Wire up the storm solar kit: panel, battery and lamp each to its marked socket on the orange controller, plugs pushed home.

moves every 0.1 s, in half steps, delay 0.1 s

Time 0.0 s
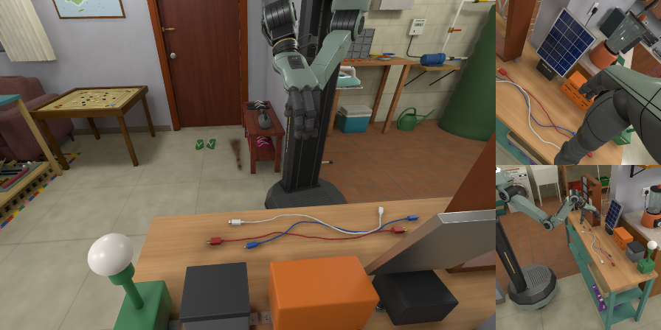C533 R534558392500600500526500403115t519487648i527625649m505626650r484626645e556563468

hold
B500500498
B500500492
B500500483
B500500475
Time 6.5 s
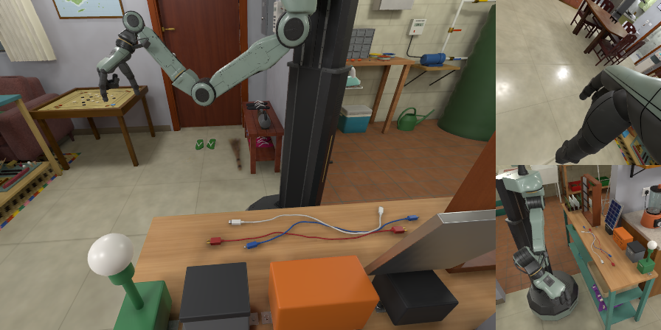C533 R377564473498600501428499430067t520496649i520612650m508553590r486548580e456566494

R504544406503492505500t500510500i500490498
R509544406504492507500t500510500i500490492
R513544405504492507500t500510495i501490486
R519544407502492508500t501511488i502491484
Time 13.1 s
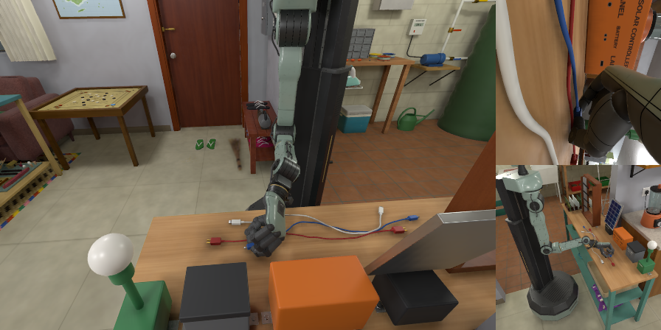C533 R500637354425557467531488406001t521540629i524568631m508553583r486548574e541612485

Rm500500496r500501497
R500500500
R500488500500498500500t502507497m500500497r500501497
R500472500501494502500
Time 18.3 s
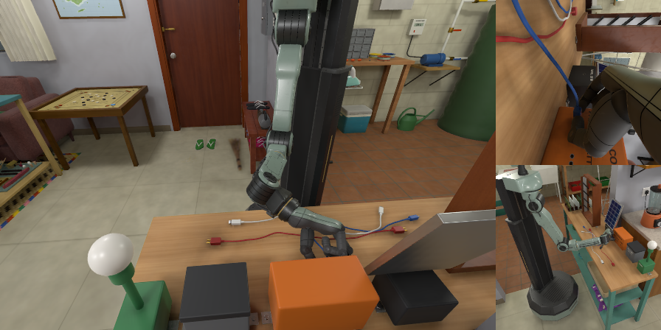C533 R550628328517559421598483509001t522541629i524567631m508554576r486552568e531605450

R499502482
R500502479
R502504478
R501504477
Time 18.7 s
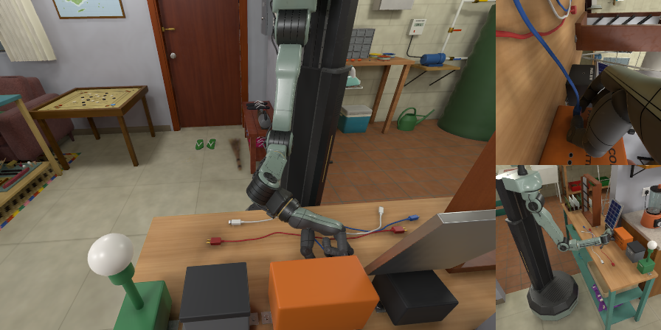C533 R550627327518559421598483509001t524541628i524567631m508554576r486552568e531605448

hold
hold
R499504487
R499504494
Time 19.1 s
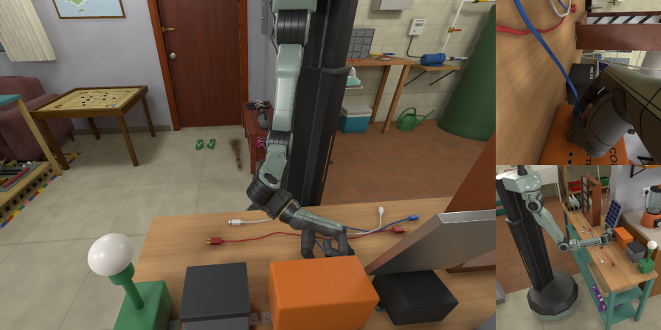C533 R550627327518559421598483509001t524541628i525567631m508554576r486552568e531605448

R497504499
R497504504
hold
hold
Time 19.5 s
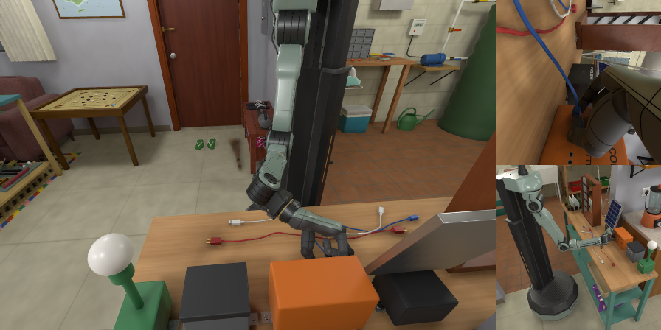C533 R550627327517559421598483509001t523541629i524567631m508554576r486552568e531605449

Rt502519490i504482489
R498502501t500507497i501493497
Rt500499500i500501500
R499500498
R499492503t500499500
R499482510t500499500i500501500
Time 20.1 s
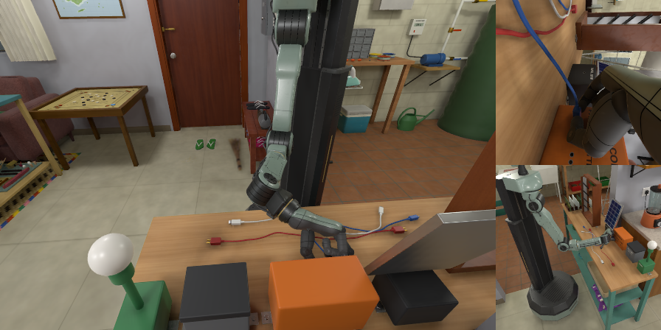C533 R550628327517559421598483509003t523540629i524569631m508554576r486552568e531605449

R501472522503502498500t500497499i499503499
R505466534509506495500t500494499i499508499m500499504r500499503
R509468536513512490500t500491500i499510500m500498508r500498507
R512476534518518487500t499495500i499508500m500498509r500497508
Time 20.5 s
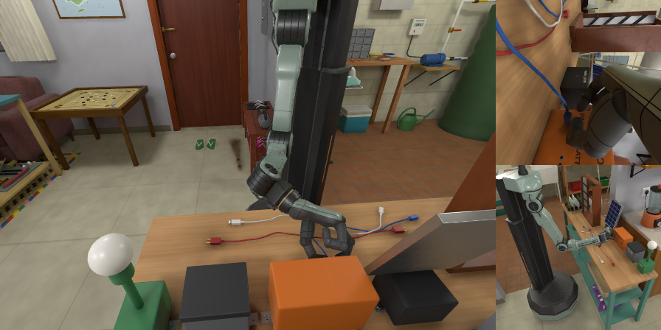C533 R550621333516562423598480505010t523535628i524575631m508553578r486551570e532607454

R514480533522520485500m500500507r500498507
R515482535522520483500t499501500m500501505r500499505
R521484534522520483500m500501504
R527488531523522485500t500501500
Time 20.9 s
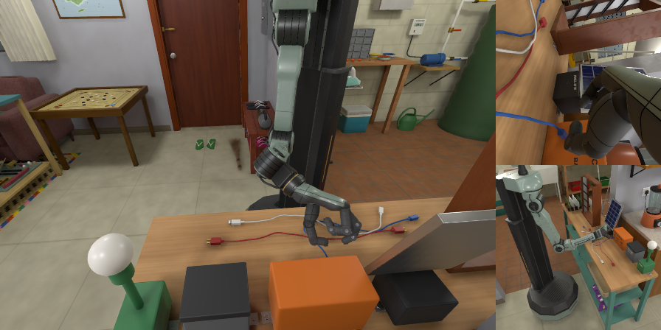C533 R554617341513572432594470485016t522532629i523581631m508552588r486548578e535609461

R532492528523522485500r500500501
R535494526521520484500
R536496523521520484500
R538496522522520483500
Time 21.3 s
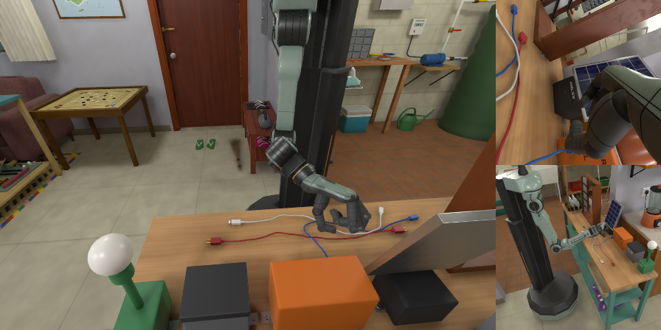C533 R561616348512582444586463464015t522532628i523581631m508553589r486548580e538610466

R539498520522520483500
R539500517523522485500
R539502517523522485500
R539502517522520483500
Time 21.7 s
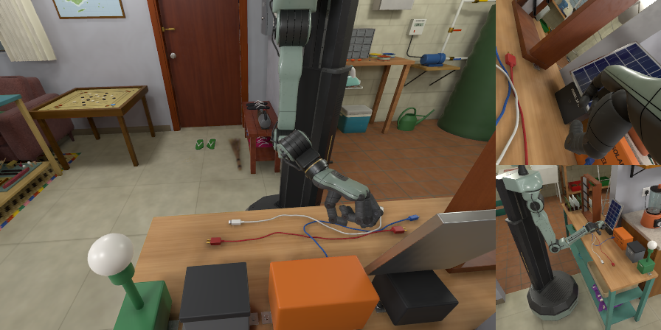C533 R569616352514588455575461446015t522532628i523581631m508553589r486548580e540611468

R541502516521520484500
R541504516522520485500
R538504515523522485500
R538504515522522483500
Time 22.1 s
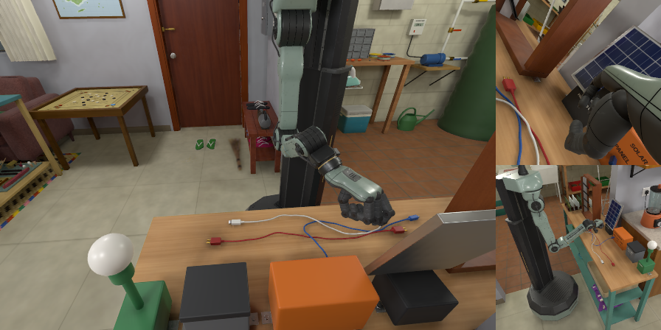C533 R579617357519593470558465427015t522532628i523581631m508553589r486548580e542611470

R538506515522520483500
R538508515522520483500
R538508515522522483500
R538510518523522485500
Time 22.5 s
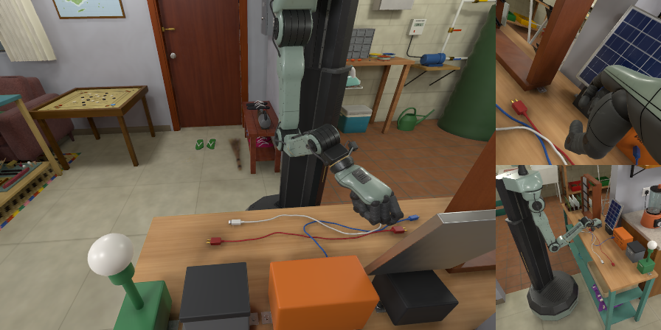C533 R588619361528594483540472413015t522532628i523581631m508553589r486548580e543611471

R537512516522520485500
R535514517521520484500
R533518518522520483500
R530520517523520485500
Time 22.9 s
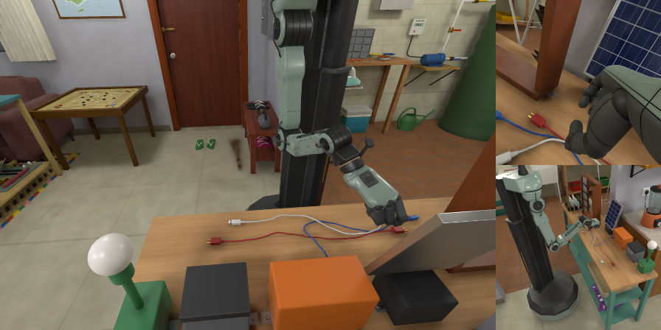C533 R596621364536593493525483405015t522532628i523581631m508553589r486548580e544611471

R527522515520518486500
R521524513516516488500
R520526514513512490500
R517524513508508493500
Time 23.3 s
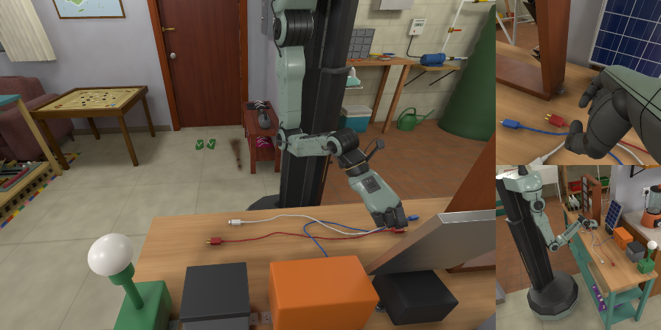C533 R603627368547588502508497400015t522532628i523581631m508553589r486548580e545611473

R509516508
hold
hold
hold
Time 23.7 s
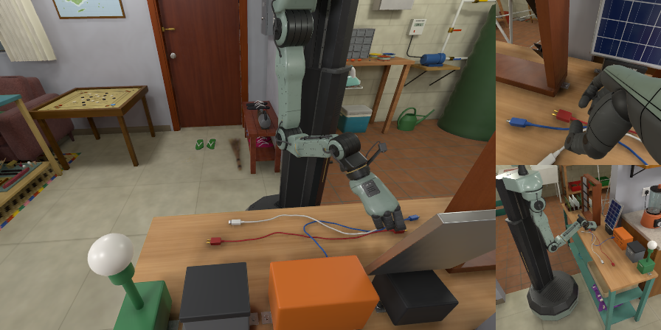C533 R605629370548587502506500400015t522532628i523581631m508553589r486548580e545612475

R519512494
R537528488
R534536488
R523536492500498500500
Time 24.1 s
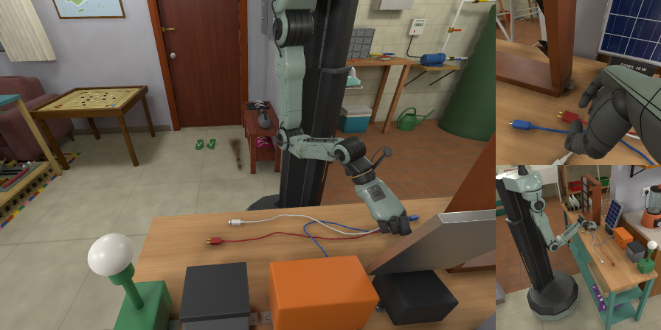C533 R610633368548588503506500400015t522532628i523581631m508553589r486548580e546611473

R510530497
R503522501
R501512502
hold
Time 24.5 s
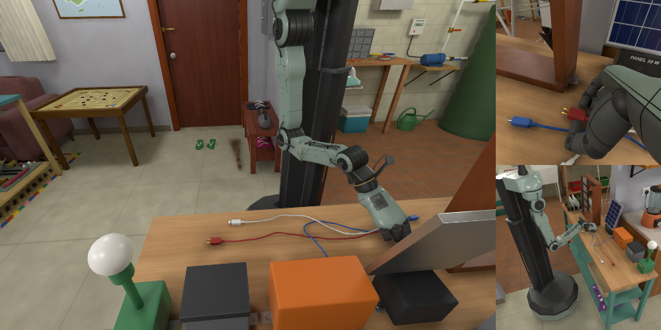C533 R612639368548587503507500400015t522533628i523581631m508553589r486548580e546611473

Rt500500501
hold
Rt500501501i501498500
Rt500504501i501495500
Ri501495500
R502506499t499499501i500495500
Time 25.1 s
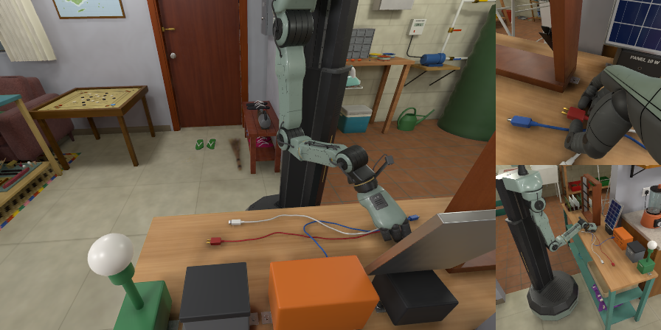C533 R612639368548587503507500400012t523534628i524577631m508553589r486548580e546611473

Rt499498500i500495500
Ri500495500
Ri501495500
Ri501495500
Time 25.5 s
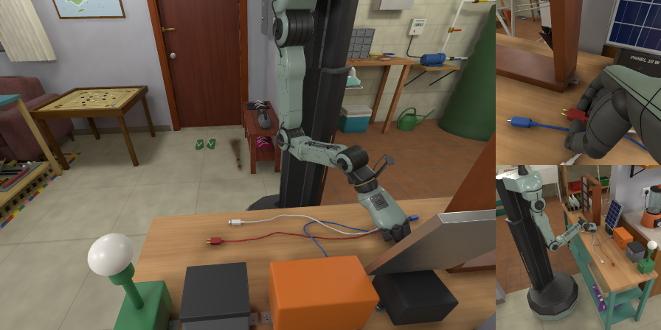C533 R612639367548587503507500400010t523533628i524571631m508553589r486548580e546611473

Ri500499500
Rt500502500i500498498m500500499r500500499
Rt500505499i501496497m500500496r500500497
Rt500506499i501494497r500500496
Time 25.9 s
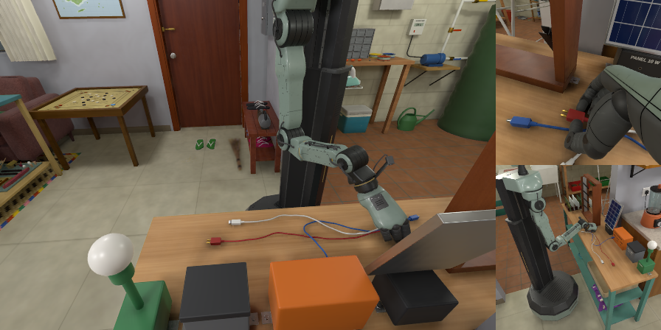C533 R612639368548587503507500400008t523534628i524569631m508553589r486548579e546611473

Rm500500496r500500496
Rt499505499i501493497m500500496r500500497
Ri501492497m500500496r500500497
Rm500500496r500501497
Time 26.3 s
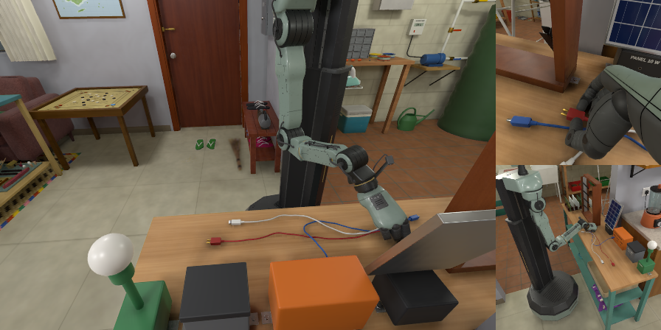C533 R612639368548587503507500400006t523536628i524570631m508553583r486548574e546611473

hold
R500504500t500505498m500500496r500501497
R500494500502502499500
R497480499501504497500i502491496m500501497r500501497
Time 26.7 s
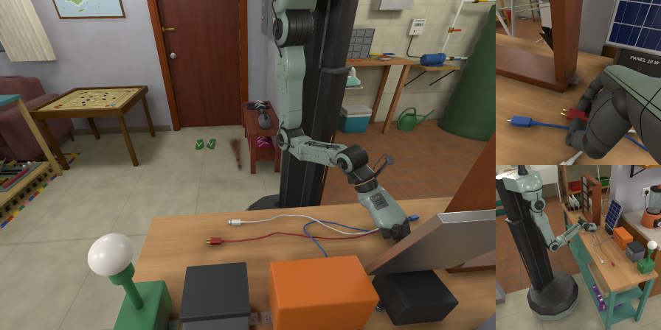C533 R612639368549587503506500400006t523536629i524570632m508553578r486549570e546611473

R490462499499510494500
R478454498496516489500
R460454495497522486500m500500499r500502499
R444458490496526484500
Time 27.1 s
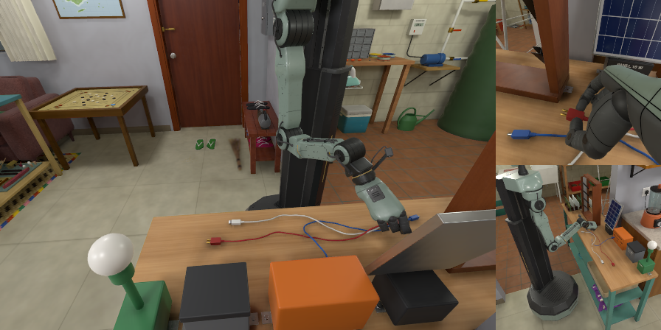C533 R607629367555583495494498400006t523536629i525570632m508554576r486551568e544612476

R433464487496528484500
R426472487498530485500
R420476485498532488500
R418478484499534489500
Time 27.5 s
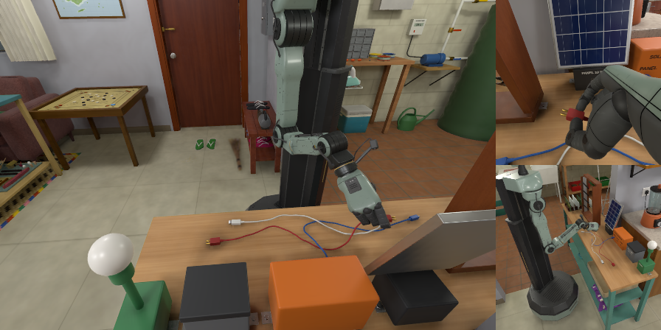C533 R591622363562576480471498404006t523536629i525570632m508554576r486552568e541612483

R415480484500534491500
R416482481502534495500
R416486481503534498500
R415492479504534500500
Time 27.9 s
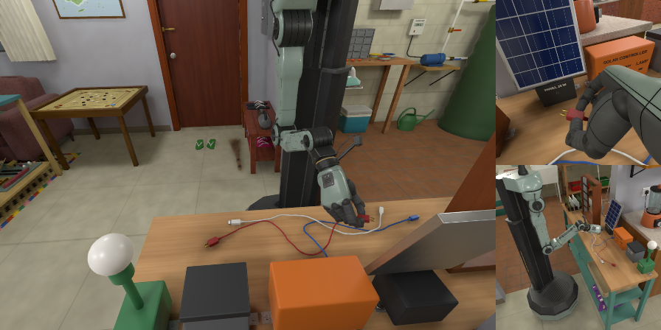C533 R572618359559573465448501415006t523536629i525570632m508554576r486552568e541612485

R416498476505534504500
R419506474507534505500
R422514471508534507500
R426520471510534510500
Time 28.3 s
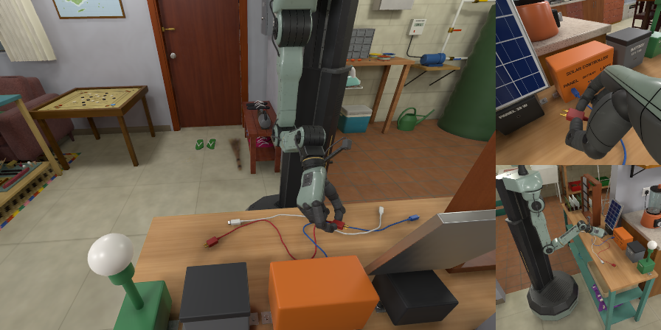C533 R553619353546576455428503431006t523536629i525570632m508554576r486552568e541612480

R431524472511532512500
R438528471514530513500
R446526473514526513500
R455524477511522512500
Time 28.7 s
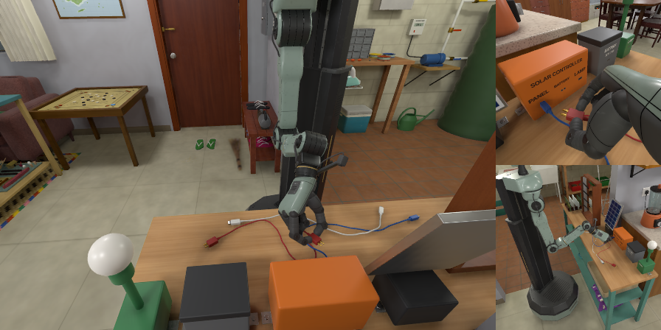C533 R540624347532583453415503447006t523536629i525570632m508554576r486552568e541612474

R467520482509518511500
R477514488507514508500
R487506493505508504500
hold
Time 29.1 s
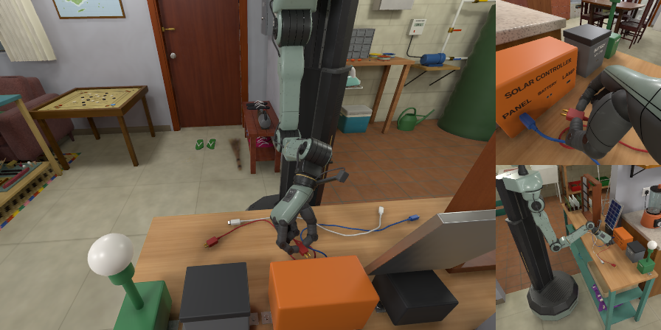C533 R532628344520587456409500459006t523536629i525570632m508554576r486552568e542610466

hold
hold
hold
R501502493500508500500t500511495i502486492m500500502r500499501
R503504485500518500500t501519491i504479487r500499502
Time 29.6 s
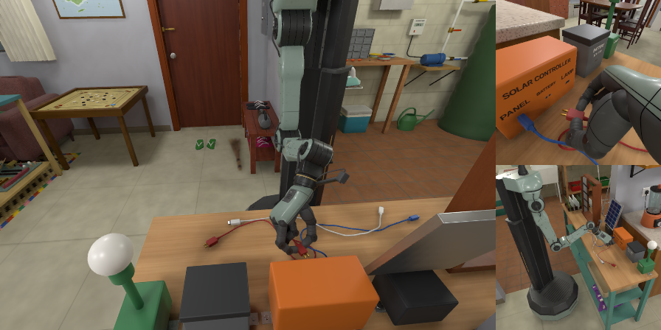C533 R532628344520588456409500460006t523536629i525570632m508554576r486552568e542610465

R503504477501526502500t502524487i505475483m500500501r500499501
R502504476503528501500i506475483m500500499r500500499
R503502477501528502500t503525487i506474483
R504502479501528502500
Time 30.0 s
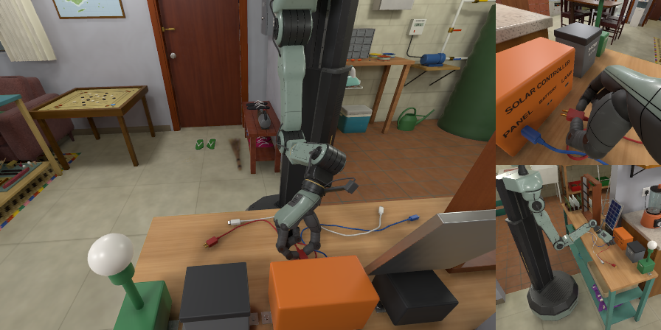C533 R532629339510588454402500478006t523537629i524570632m508554577r486551568e545608456

R504502482502524499500
R502502483502518499500
R501500486501512502500
R502500487501506502500
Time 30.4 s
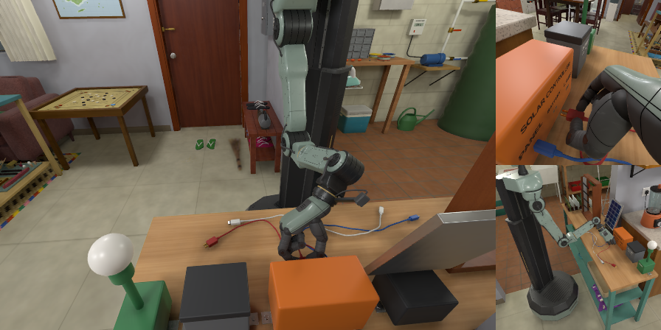C533 R532629335502588453400500495006t523537629i524569633m508554576r486551568e548605448

R501500490500502500500
R501498493
R501500493
hold
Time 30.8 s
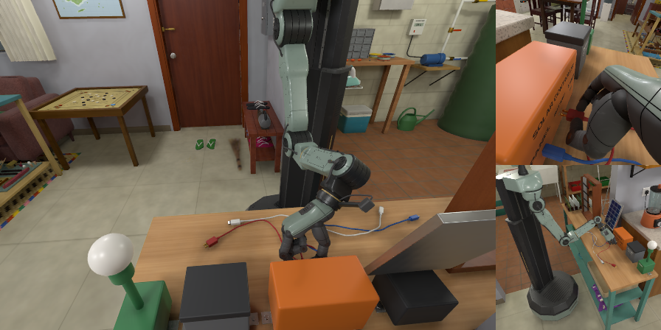C533 R533629333501588453400500497006t523537629i524569633m508554576r486551568e548604446

R502500495500504500500
R501500493500508500500
R501500490500508500500
R502502487500506500500
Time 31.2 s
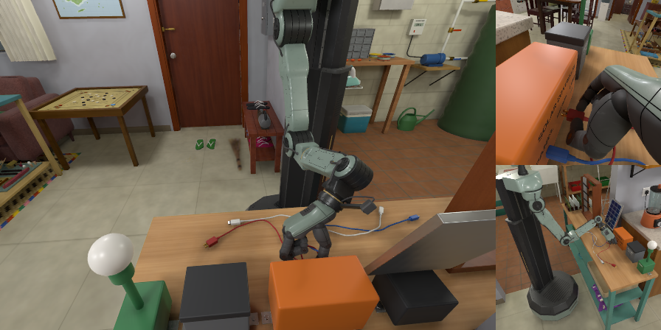C533 R533629332500588453400500500006t522537629i524570633m508554576r486551568e548603444

R499502487500504500500
R500502488
R501502490
hold
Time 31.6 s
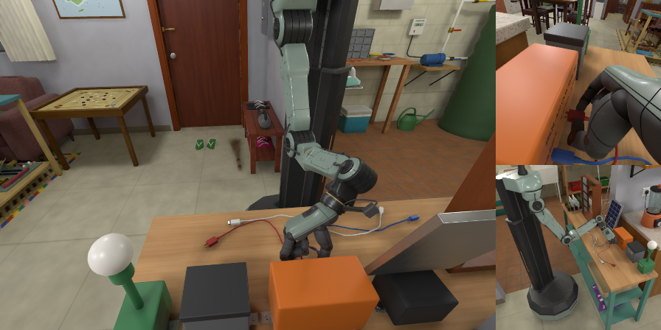C533 R533629331498588453400499503006t521537629i524570633m508554576r486551568e549602442

hold
R502502487
R502502483
R501502481
